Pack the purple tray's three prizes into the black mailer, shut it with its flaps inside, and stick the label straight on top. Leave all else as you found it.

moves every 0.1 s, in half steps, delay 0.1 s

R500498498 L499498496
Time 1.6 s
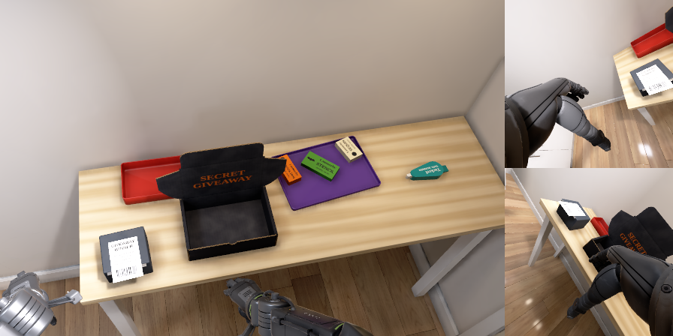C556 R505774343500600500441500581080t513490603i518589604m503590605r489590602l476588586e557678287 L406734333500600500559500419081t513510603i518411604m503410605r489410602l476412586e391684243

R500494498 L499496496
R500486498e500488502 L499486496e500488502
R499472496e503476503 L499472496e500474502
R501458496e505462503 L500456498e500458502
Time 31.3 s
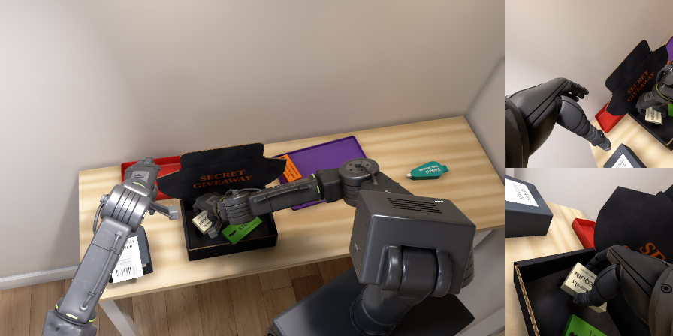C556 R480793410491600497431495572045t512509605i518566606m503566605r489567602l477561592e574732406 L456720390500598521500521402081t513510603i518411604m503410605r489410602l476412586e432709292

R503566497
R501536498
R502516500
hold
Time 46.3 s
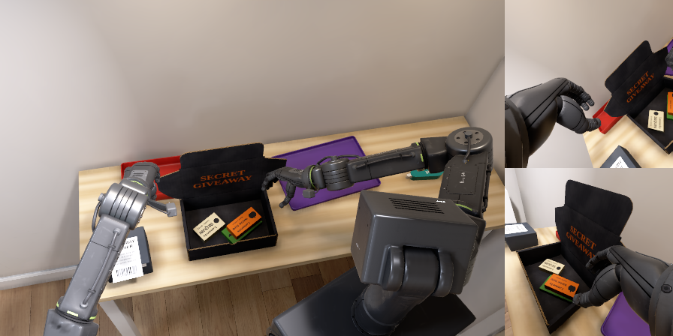C556 R527768417459587473434492575051t512507605i518571606m503571606r490572602l477573592e631706410 L455723393506598520503520402024t513479605i518442605m503443605r490442602l477440592e433711294

R547474523468502539500 L471568557495488456500
R542476529470504538500 L471566557497488455500
R534478531477512531500 L474562552496488460500
R526480531484522520500 L477558547497490464500
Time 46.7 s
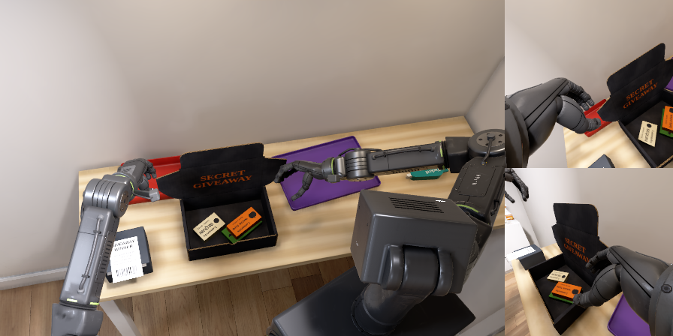C556 R534763421442570459437492577051t512507605i518571606m503571606r490572602l477573592e639701406 L451733403530594518513514402024t513479605i518442605m503443605r490442602l477440592e435717300

R523484527488530511500 L478552543498490466500
R522486530491532506500 L479548540498490467500
R523486534491534506500 L479548540498490467500
R519484543492536508500 L478552545496490466500
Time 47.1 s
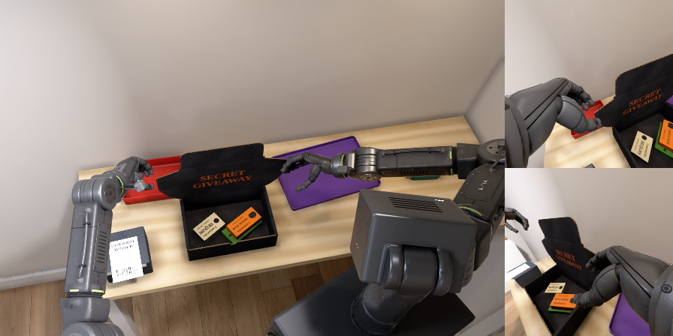C556 R537760426430561462449494586051t512507605i518571606m503571606r490572602l477573592e645706401 L448743411548586518521508403024t513479605i518442605m503443605r490442602l477440592e439722307

R514486550490540509500 L475560549497490462500
R514484558490544511500e508550473 L478552545496492468500
R513484561490546511500e502550477 L488534528499494480500
R512486549492540510500 L495514512500496492500
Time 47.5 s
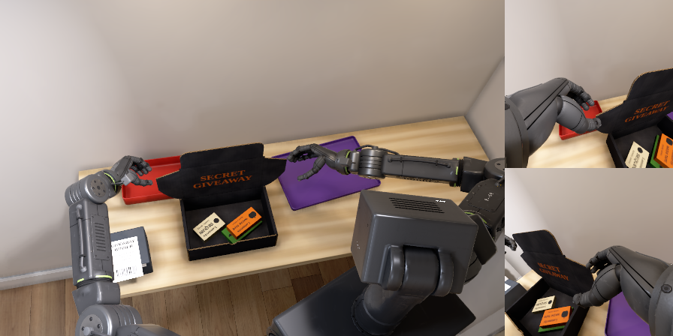C556 R540758434421556475468497595051t512507605i518571606m503571606r490572602l477573592e648714395 L444752419564575518526501404024t513479605i518442605m503443605r490442602l477440592e445725317

R507490529495526505500
L501498496
hold
hold
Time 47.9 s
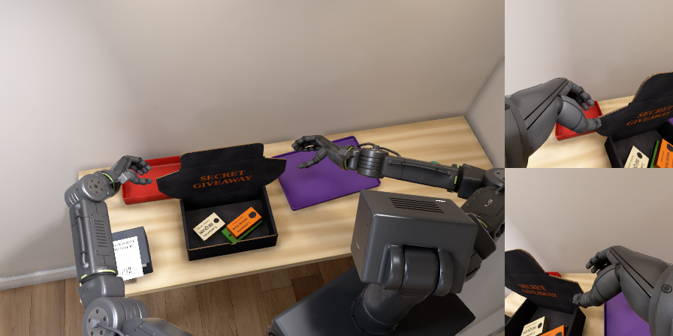C556 R541756441415552487485500599051t512507605i518571606m503571606r490572602l477573592e649719393 L444753420567572519528500404024t513479605i518442605m503443605r490442602l477440592e446726319

hold
hold
hold
R499498494
R498496492
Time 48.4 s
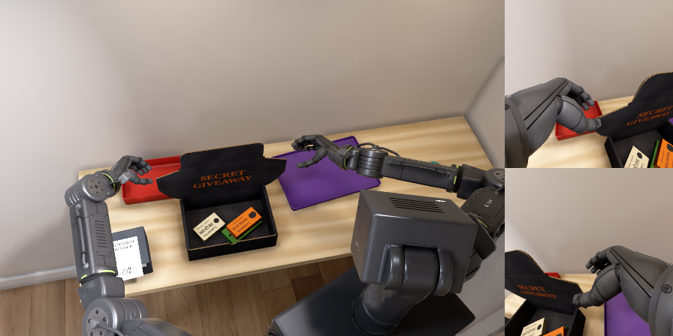C556 R541756442415552488486500599051t512507605i518571606m503571606r490572602l477573592e648719393 L444753421566572519528500404024t513479605i518442605m503443605r490442602l477440592e446726319

hold
hold
hold
R484510494500502500500t500502500i500499500m501497500r500498500l500498500 L515514501500498500500
R467520492500504500500t500508500i500493500m501492500r500492500l500493500 L526528504500496500500
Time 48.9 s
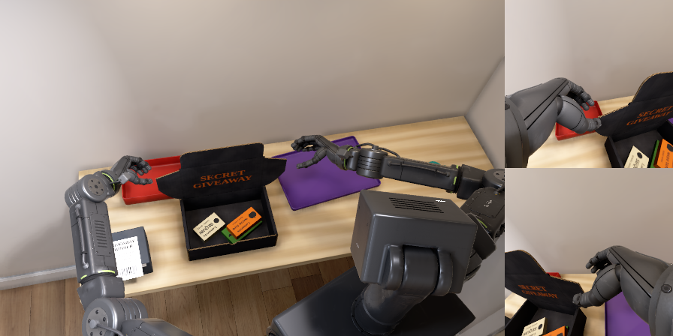C556 R541756441415552488486500599051t512507605i518571606m503571606r490572602l477573592e648719392 L444753420566572519528500404024t513479605i518442605m503443605r490442602l477440592e446726319

R456526490500508500500t500512500i500489500m500488500r500488500l500489500 L534536506500494500500
R456524490500508500500t500511500i500489500m500494500r500489500l500490500 L532536506500492500500
R461522491500510500500t500504500i500494500m500494500r500495500l500496500 L532532504500492500500
R465520490500508500500i500498500m500499500r500497500l500497500 L530530503500492500500
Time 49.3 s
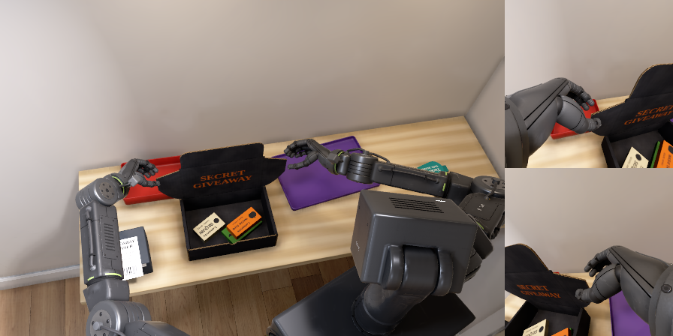C556 R535759440415552490489500599031t512518605i518561606m503561606r490561602l477563592e644727392 L448758422566572521531500405024t513479605i518442605m503443605r490442602l477440592e448729318

R476514494t501504499i500496499m500496499r500499500 L521520501
Rt500502500i500498500m500498500 L513510501502496500500
Rt500504499i500497499m500498499 L504502499
Rt499500500i500501500m499500500
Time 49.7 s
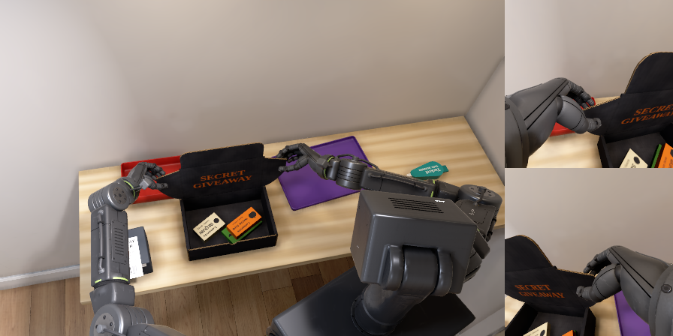C556 R530762440415552493492500600023t513521604i518557605m503558605r490558602l477560592e639734391 L452762423565572524534500406024t513479605i518442605m503443605r490442602l477440592e449732317

Rt500499500i500501500m500501500
Rt500499500m500501500
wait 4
Rt500504500i500496500m500495500r500495500l500495500 Lt500494500i500505500m500505500r500505500l500505500
hold
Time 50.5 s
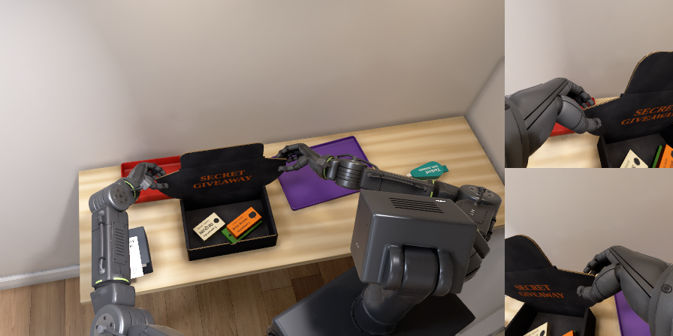C556 R530762440415552493492500600024t512521604i518557605m503558605r490558602l477560592e639734391 L452762423565572524535500406024t513479605i518442605m503443605r490442602l477440592e449732317

Ri500495500m500495500r500495500l500495500 Lt500495500i500506500m500505500r500505500l500505500
Rt500503500i500495500m500495500r500495500l500494500 Lt500495500i500506500m500505500r500505500l500505500
Rt500503500i500495500m500495500r500495500l500494500 Lt500495500i500506500m500505500r500505500l500505500
Rt500503500i500495500m500495500r500495500l500494500 Lt500495500i500506500m500506500r500505500l500506500
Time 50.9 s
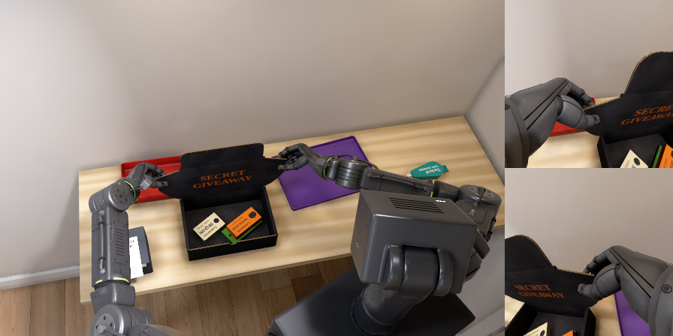C556 R530762440415552493492500600012t513526604i518551605m503551605r490551602l477552592e639734391 L452762423565572524535500406010t513472605i518450606m503450606r490449602l477447592e449732317

Rt500503500i500495500m500495500r500495500l500494500 Lt500495500i500506500m500506500r500506500l500506500
Rt500503500i500495500m500495500r500495500l500495500 Lt500495500i500506500m500506500r500506500l500506500
Rt500504500i500495500m500495500r500494500 Lt500496499i500503499m500501499r500506499l500507500
Ri500496500m500496500 Lt501488495i499505497m500501498r500503499
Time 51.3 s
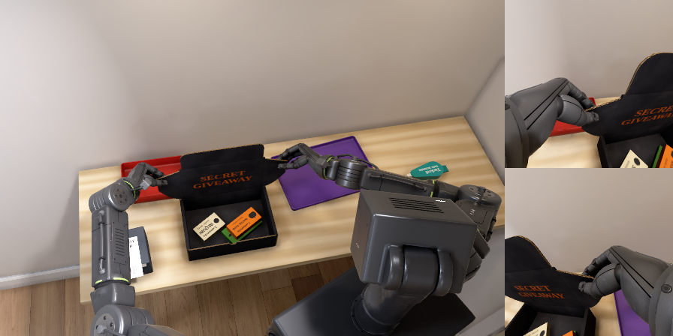C556 R530762440415552493492500600003t513529604i518545606m503545606r489546603l477545592e639734391 L452762423565572524535500406001t513469606i518456606m503455606r489454603l477455592e449732317

Rt499500500m500499500r500499499l500498500 Lt502481492i499506497m500503498r500503499
R500500498t501507498i499496498m500498499r500497499l500496500 Lt502479491i500506496m500504498r501503499
Rt502514495i499493497m500497498 Lt502480492
Rt502518493i499492496m501496497r501497499 Lt502481492r501504498
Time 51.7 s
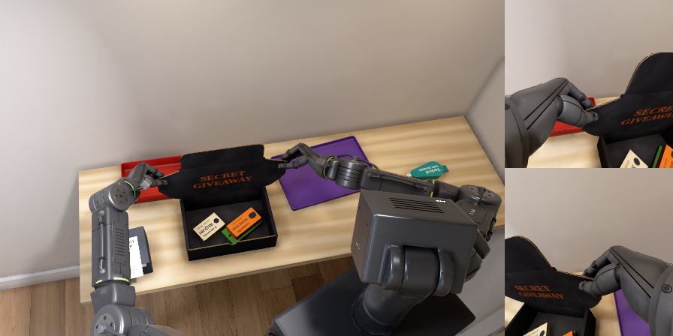C556 R530762440415552493492500600000t513530604i517542605m503543606r489544603l476542592e639734391 L452762423565572524535500406000t512468605i518457605m503456605r489455603l477459592e449732317

R500500492500508500500r501496498 L501498494500492500500e492494492
R501500485500522500500i499491496m501495497 L503498487498478500500t502483493e485498471
R502498473500534500500r500497499 L507498478498466500500
R500500465500542500500m500495498 L513498468500460500500
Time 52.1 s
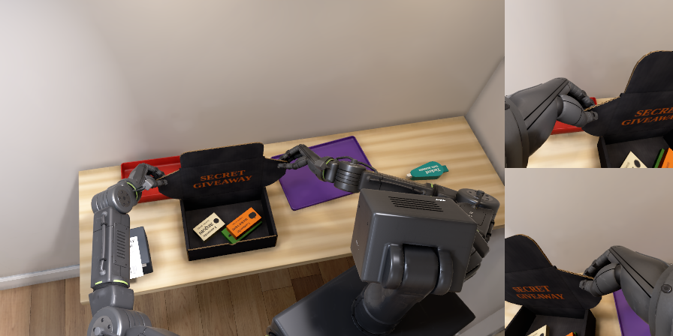C556 R530763439414552499498500600000t513532604i516542605m504543605r489543602l477540592e639736390 L452763422563573528541500409000t513467604i519457605m503455605r489455603l477459592e448732316

R496500460500544500500e459576444 L519500462501458498500
R491500457500546502500r501495498l500499500e447578443 L528500462501458498500
R483500455500544502500 L535500467501458498500
R474500455500540502500 L543498473500462498500
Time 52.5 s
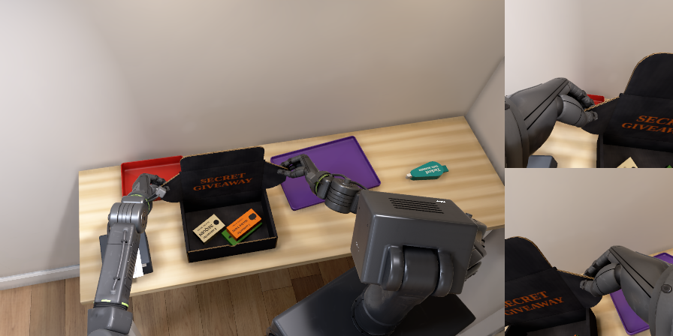C556 R530762434417552520523500597000t512532604i516542605m504543605r489544603l477540592e634748381 L454763417554573542561500421000t512466604i519456605m503455605r489455603l477459592e445734305

R467500459500532502500 L549498480501468498500
R460498464500522500500 L552498487501480498500i498511496m501504498r500502499
R465500474t501516494i501488496 L546500493502490500500i498510496
R473500484 L532500496500496500500
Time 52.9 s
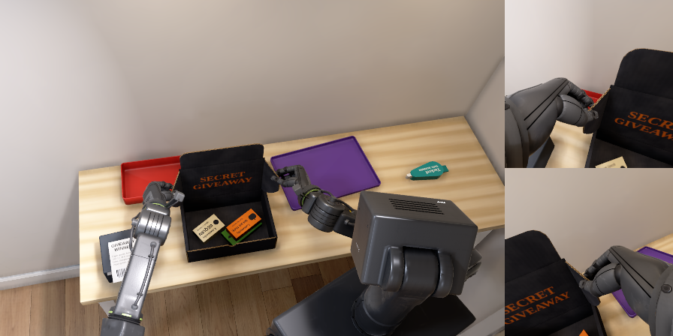C556 R526762428422552535540499592000t514532604i516545606m504543605r490539601l477539592e623758373 L461762414546572552574500433000t515466604i518452606m503456604r490459601l477459592e448740301

L522500499t498486494
R488500493t497515494i499487495
R490500494499496502500
Lt495487495i500516495
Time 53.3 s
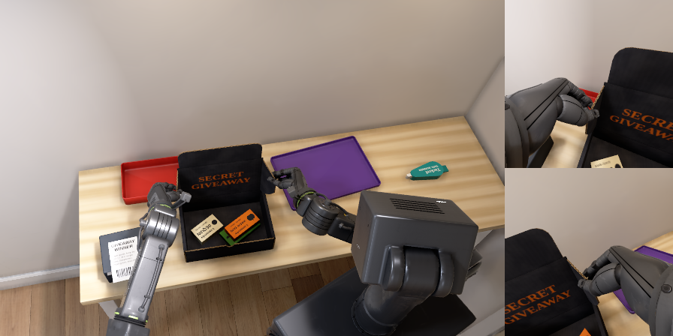C556 R525762427423552536542499591000t516532604i518546606m504544605r490539601l477539592e619760371 L462762413544572553576501435001t517465604i516449607m504455605r490459601l477459592e449742300

Rt495515494
hold
Lt494488494
R488500493t497509497i500493498m500497499 L514502499t496493497i501509497m500503498
R486498485t500501500i500499500m500499500 L519502493t500499500i500501500m500501500
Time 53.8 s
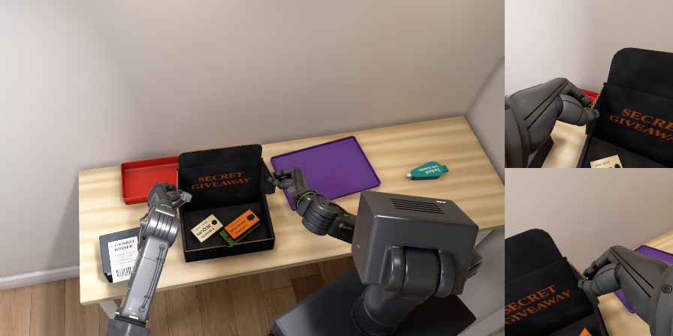C556 R525762427423552536542500591000t516532604i518546606m504543605r490539601l477539592e619761371 L462762413544572553576501435001t516465604i516449607m504454605r490459601l477459592e449742300

R482498476499494502500t500499500i500501500m500501500r500501500l500501500 L528502487497506497500t500501500i500499500m500499500r500499500l500499500
R477498473499490502500t499499499i500501500m500501499r500502500l500502500e492502502 L532502486497510497500t500501500i500499500m500498500r500498500l500498500
R475500475498488500500t499499499i500501500m500502499r500503500l500503500e494498508 L534502487498514499500t499501499i500500499m500498499r500497500l500497500
R474500480500484500500t499500499i500502500m500502499r500504500l500503500 L533502492500518498500t498501500i501501499m500497500r500497500l500497500
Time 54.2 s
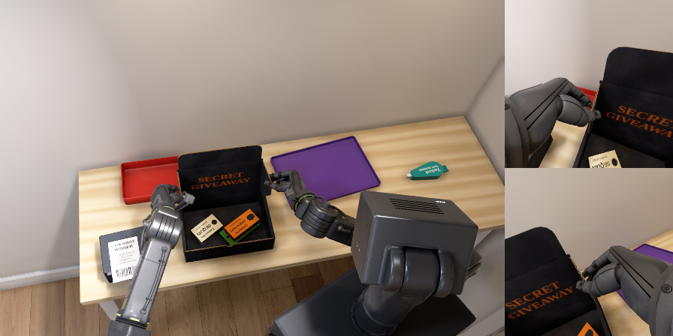C556 R523762424422552535541500591007t517527605i517549607m503545606r490540601l477540592e618761370 L465762412545572552575500434008t518468605i515444608m503453605r490458601l477458592e450742299

R476500485500480500500t497496499i500507498m500509500r500512501l499513501 L532502496500520498500t496508500i501499498m500493500r500490501l500491500
R477498491500476500500t495490499i500512496m500512500r500516501l500521500 L527502502498524499500t493515500i502497498m500492500r500485501l499483500
R494498501498472500500t494483499i500516495m500516501r500517501l500521500 L507502504498528499500t493521499i503495497m500488500r500482501l500479500
R530498513498468500500t497487500i501517494m500514500r500517500l500514499 L473500500498534499500t497514500i503494497l500486500
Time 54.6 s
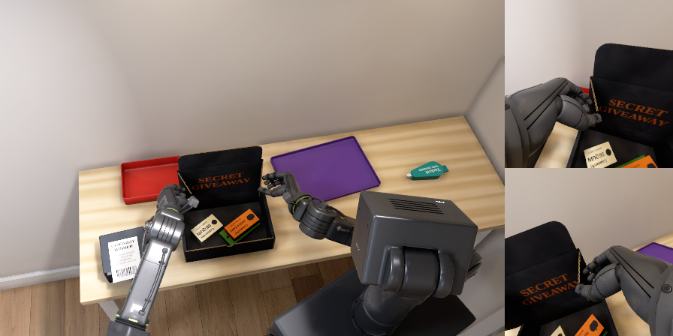C556 R519762421419552527532500595023t515520604i517559607m503553605r490551602l476553593e618760372 L470762411550572547569500427023t515476605i514436606m503446605r489448602l476448592e449741299

R562498524502464500500t499495500i501512496r500510500l501509499 L439500495500536500500t500506500i503496498m500490500r500490500l501490499
R582496531509462496500t501502500i501506498r500506500e623402546 L419496495507538502500i504498499m500493500
R586492539515462494500i500496503e618388545 L407492498516536504500
R585490543520464491500i500492504l500501500e603380542 L404490503520536505500i500502501
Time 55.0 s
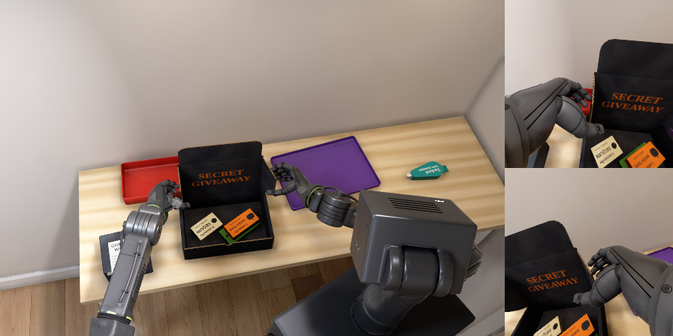C556 R525762424416553512513499599049t512509604i518576601m503567605r490567602l477569592e632750378 L463762411559573536553499415045t513489604i518430603m503434605r489433602l477432592e443734299

R572490548524464488500e575392537 L413490513525534508500i498502502
R544490555530468486500e540418537 L433490531527534510500
R513492561531470484500e506446542 L461492549530532511500i499501501
R490492566533472484500 L481492564532532513500
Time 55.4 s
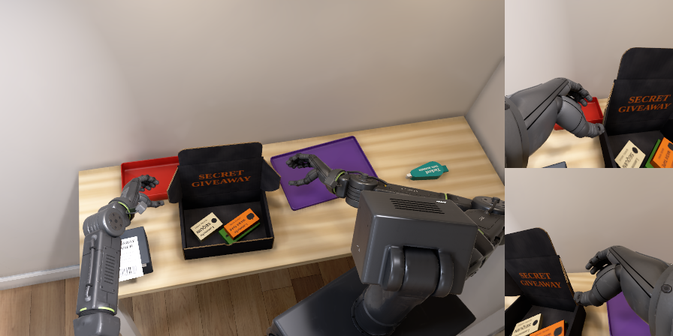C556 R537761432418557501492486599044t513511604i518568605m503567605r490568602l477570592e646732385 L449761412563571532534512407045t513489605i518431605m503432605r489432602l477431591e443732303

R482492560528478487500 L495496561528526512500
R487494538518486491500 L502498541
L504498517507508504500
hold
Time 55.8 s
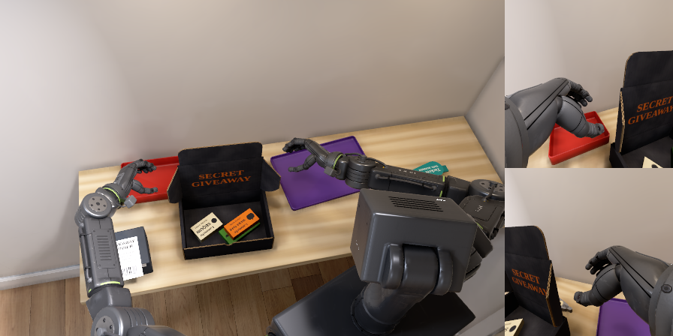C556 R536760442422563500477472593044t513511604i518568605m503567605r490568602l477570592e644728392 L446761423564569533518528406045t513489605i518432605m503432605r489432602l477431591e450732318

hold
hold
hold
L500500498
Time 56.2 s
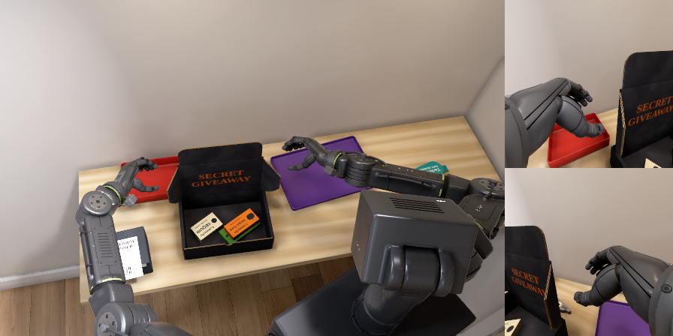C556 R535760442423563500476471593044t513511604i518568605m503567605r490568602l477570592e643728392 L446760423564570533517529406045t513489605i518432605m503432605r489432602l477431591e450732319

hold
R500500498 L499498496
hold
hold
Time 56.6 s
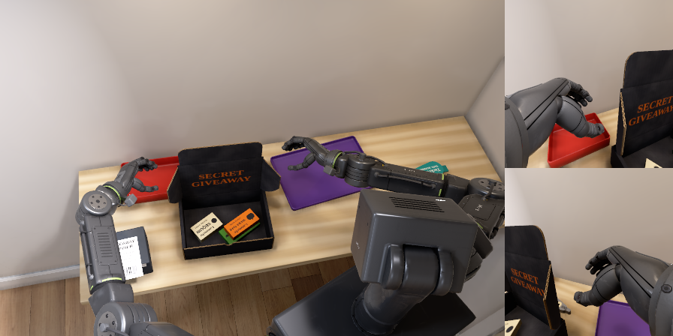C556 R535760442423563500476471593044t513511604i518568605m503567605r490568602l477570592e643728392 L446760423564570532517529406045t513489605i518432605m503432605r489432602l477431591e450732319

hold
R479496489509496494500t500498500i500501500m500502500r500502500l500502500 L522496505509512504500t500502500i500498500m500498500r500498500l500498500
R458492480516494490500 L541494508516524508500
R441490469523490486500m500502500r500502500 L558490502522530515500
R438490464525488484500 L562490493523530519500
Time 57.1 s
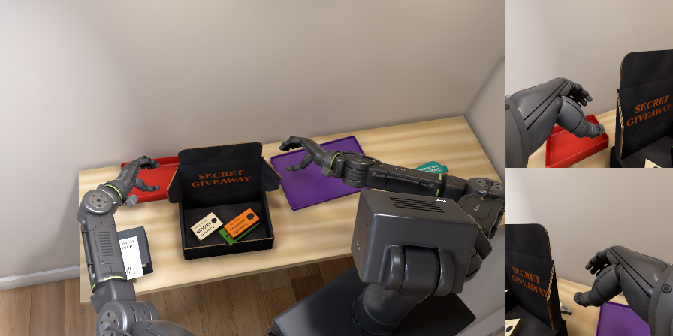C556 R533760441424565501474468591046t513510604i518569605m503569605r490569602l477572592e641729393 L449760424564570532511532406047t513490605i518431605m503431605r489431602l477429591e451732321

R439490462527484483500 L562492491522524521500
R443492461529482485500 L561496495521520519500
R447496468528482487500 L553500489518516514500
R452500471524484490500 L544504477515512511500
